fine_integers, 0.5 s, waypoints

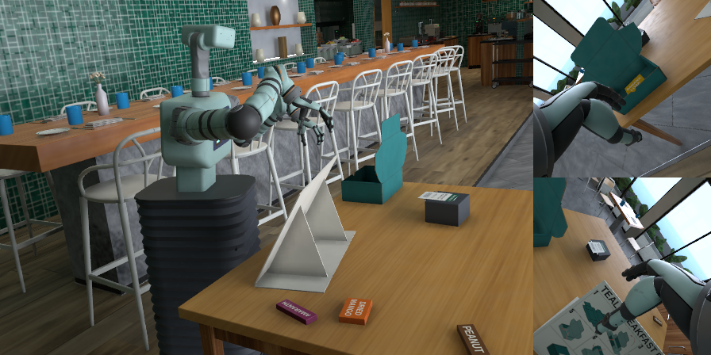R 451 -130 345, 5 0 -100, 100 2 5, 81, tips 12 -10 103, 18 89 104, 4 89 106. L 362 369 200, 8 -3 -100, -96 25 -8, 50, tips 12 -8 105, 18 -70 105, 4 -70 105. Base. Camera 684 -1724 642, -24 94 -26, 97 22 -10
45111,-12951,34471,21673,22186,495,8060,1245,-960,10345,1796,8851,10446,378,8927,10562,36190,36859,19963,-18924,24530,-1090,4986,1242,-778,10472,1773,-7028,10510,379,-7020,10522,0,0,0

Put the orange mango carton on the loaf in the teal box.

44645,-14055,34526,21701,22194,618,8060,1252,-893,10362,1790,8812,10453,381,8867,10557,35776,35909,20481,-18852,24479,-1015,4995,1244,-762,10470,1771,-6941,10583,382,-7019,10518,-3424,-10497,732
